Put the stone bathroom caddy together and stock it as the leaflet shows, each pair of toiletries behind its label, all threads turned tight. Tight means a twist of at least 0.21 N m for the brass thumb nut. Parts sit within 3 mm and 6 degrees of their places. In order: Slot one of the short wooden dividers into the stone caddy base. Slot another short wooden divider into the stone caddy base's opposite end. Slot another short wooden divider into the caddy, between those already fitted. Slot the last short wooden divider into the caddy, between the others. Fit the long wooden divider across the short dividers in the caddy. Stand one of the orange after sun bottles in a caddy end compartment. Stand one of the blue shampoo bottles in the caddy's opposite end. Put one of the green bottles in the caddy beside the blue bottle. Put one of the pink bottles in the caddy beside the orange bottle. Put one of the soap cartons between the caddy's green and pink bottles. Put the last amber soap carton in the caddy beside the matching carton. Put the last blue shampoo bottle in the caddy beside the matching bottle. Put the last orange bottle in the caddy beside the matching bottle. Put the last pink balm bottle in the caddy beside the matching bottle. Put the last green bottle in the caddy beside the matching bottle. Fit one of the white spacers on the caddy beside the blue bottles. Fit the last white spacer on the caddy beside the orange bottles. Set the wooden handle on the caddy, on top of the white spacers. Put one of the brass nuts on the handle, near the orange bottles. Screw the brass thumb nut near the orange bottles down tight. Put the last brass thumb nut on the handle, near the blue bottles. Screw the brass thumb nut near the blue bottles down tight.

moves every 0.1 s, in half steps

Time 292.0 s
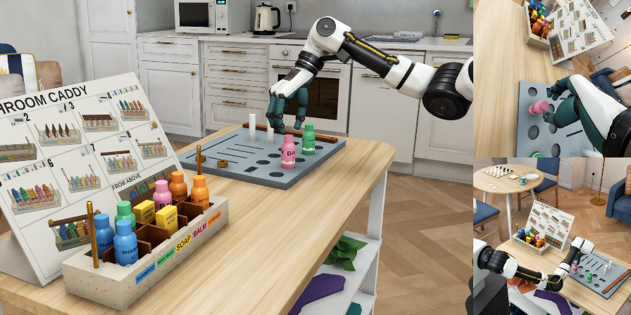C518 R533575536500600500412500453033t514523624i524571626m507571626r490540566l479539560e617550508

R500528497
R500536497
R502532496
R503520498
hold
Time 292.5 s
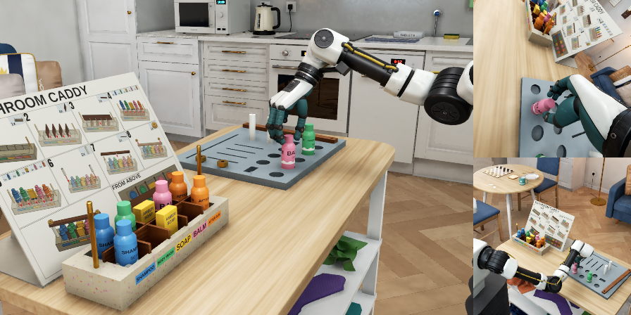C518 R533582535500600500412500453033t514523624i524571626m507571626r490540566l479539560e617553506

hold
Rt501506500i500493500m500494500
R500500497
Rt500506500i500493500m500494500
Rt500505500i500493500m500494500
Rt500504500i500493500m500494500
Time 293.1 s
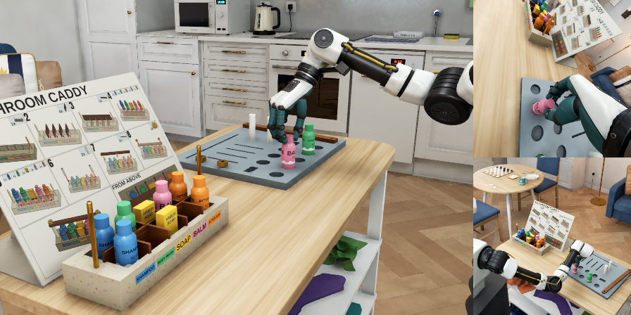C518 R533582535500600500412500453020t515529624i524564626m507565626r490540566l479539560e617553506

Rt500502500i500497500m500494500
Rt500499500m500494500
Rt500502499i499497498m499499499
Rt501508498i499493498m499498498r500500499l500500499
Rt501514497i499492498m499497498r500500497l500500497
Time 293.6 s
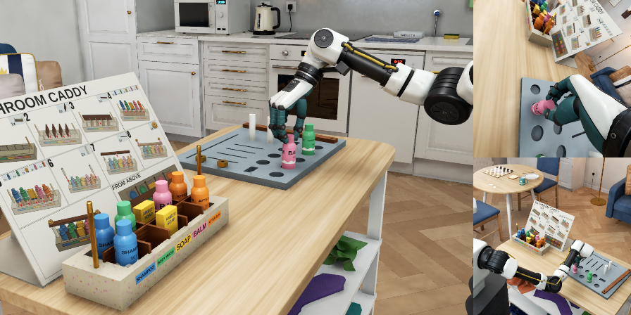C518 R533582535500600500412500453016t515528625i524560626m506559625r490540566l479539560e617553506

hold
Rr500500497
Rr500500497l501501498
Rt502511497i498491497m500496498r500500497l501501498
Rr500500497l501501498
Rt502512496r500500497l500500498
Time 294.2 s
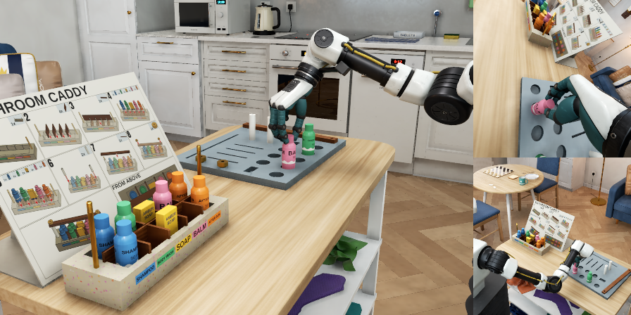C518 R533582535500600500412500453014t514530625i524560626m506558625r490540561l479541555e617553506

R502492499l500500498
R502478499t502513496r500501497l500500498
R499460488i498491497l500500498
R492448473l500501498
R481450446501498502500r499501499
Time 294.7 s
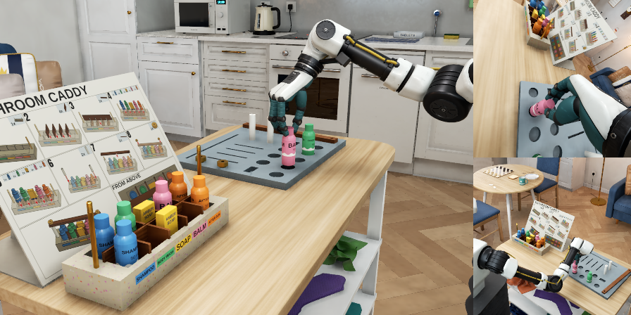C518 R533576534500600500412500453014t514530624i524560626m506558625r491541557l479541552e617551507

R469460421i498490497l500501499
R460468400500498500500t503515496m500496498r499501499
R452470393499498498500r500502499
R449470392
R448470394500496500500t502514496
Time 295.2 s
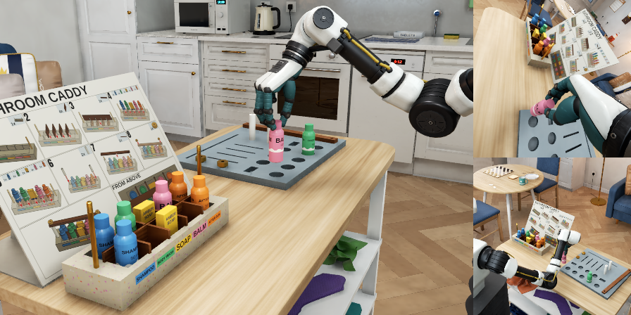C518 R523567513500600500413500451013t514531624i524560626m506558625r490543556l478542551e604558496

R449468395
R446468398500496500500
R443470397
R439470398500498500500
R437470400500498500500
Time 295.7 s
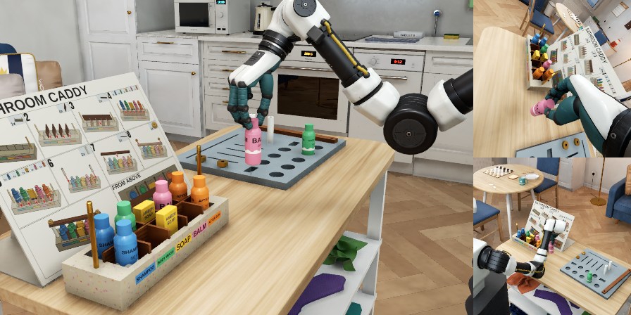C518 R509559488500600500414500449013t514531624i524560626m506558625r490543556l478542551e584559473

R435470401500496500500
R434472402
R432476406
R429484406501498502500
R428496407501496502500t503514496i498489496m500496499
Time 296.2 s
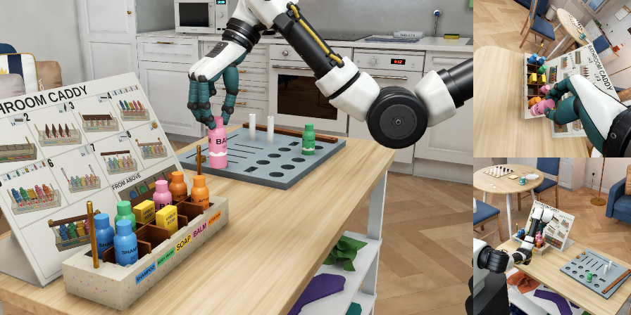C518 R490552462501600500415500447013t514531624i524560626m506558625r490543556l478542551e568549451

R432514416
R443532433
R463546455
R483548478
R498542494
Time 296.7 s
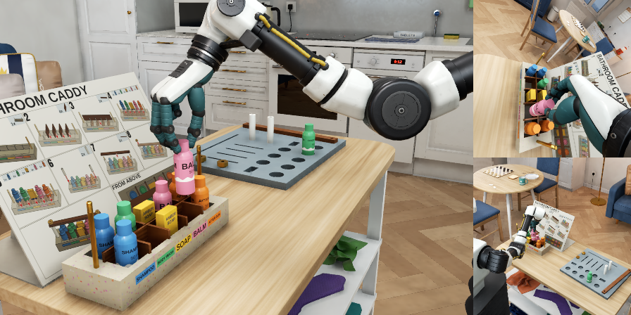C518 R478559447501600500416501446013t514531624i525560626m506558625r490543556l478542551e565544441

R502530499
R502516499
R502508499
R502504499
hold
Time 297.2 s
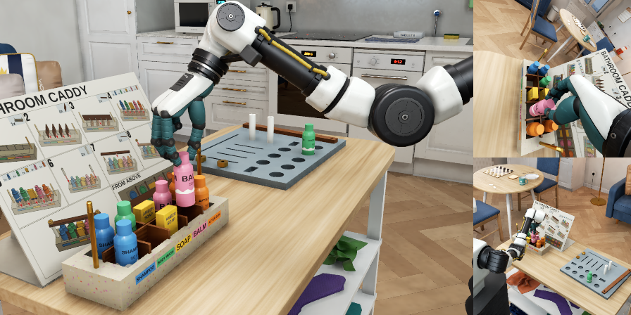C518 R478564447500600500416500446013t514531624i525560626m506558625r490543556l478542551e566546441

hold
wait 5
R500506497498502501500
R502514499496504505500
R503532498
R503548498498502504500t504514496i497488496
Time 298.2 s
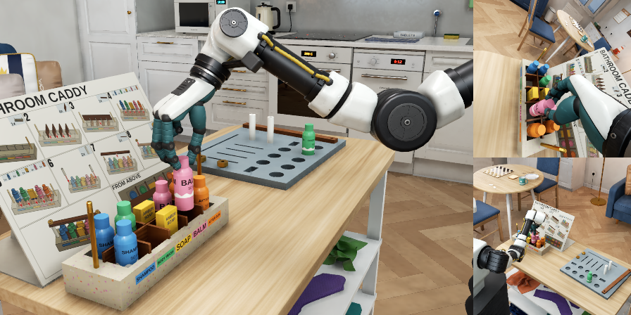C518 R477567447498600498415497448013t514531624i525560626m506558625r490543556l478542551e568549441

R502556496
R500554497
R500542497
R502528499t502511497i498491497m500497499
R502516499t501504499i499497499m500499500
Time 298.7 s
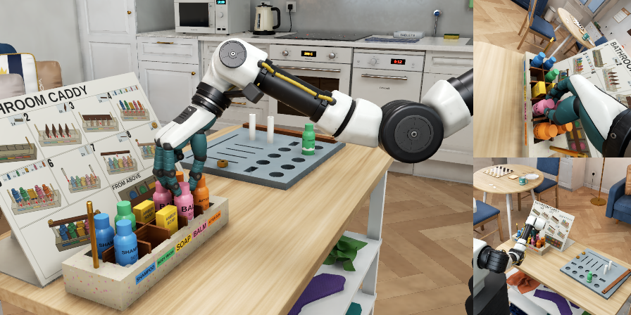C518 R477578447497600498415496448013t515530624i525560626m506558625r490543556l478542551e570553440

Rt500499500i500501500m500501500
Rt500497500i500503500m500503500
Rt500495500i500505500m500505500
Rt500492500i500510499m500511500r500498504l500498504
Rt500496500i499507499m500508500r500499503l500499503
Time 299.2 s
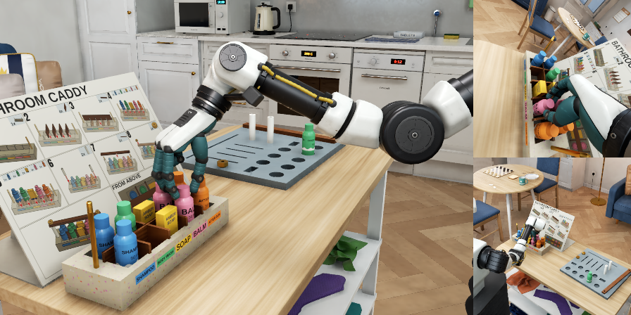C518 R477579447497600498415496448022t515526624i525564626m506562625r490543556l478542551e571553440

Rt500499500i499503499r500498507l501498506
Rt500502500r500500504l500500503
Ri500499500r500500504l500500503
Rr500500502l500500502
Rr500500502
hold
Rr500499501l500500501
